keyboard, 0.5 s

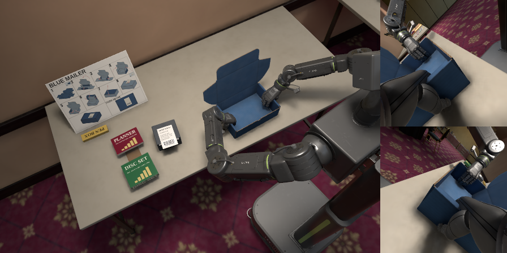R 304 1332 871, 5 100 3, -87 5 -49, 4, tips 12 35 102, 18 51 104, 4 52 104, -11 52 103, -24 52 92. L 80 1331 740, -5 100 -3, -87 -6 -48, 4, tips 12 -32 103, 16 -48 103, 3 -48 104, -11 -48 102, -23 -48 91. Base. Camera 2112, -8 87 49, 100 9 0

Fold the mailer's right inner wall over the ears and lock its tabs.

R> d4 s9 e2 x4 L> d1 s3 e2 x4
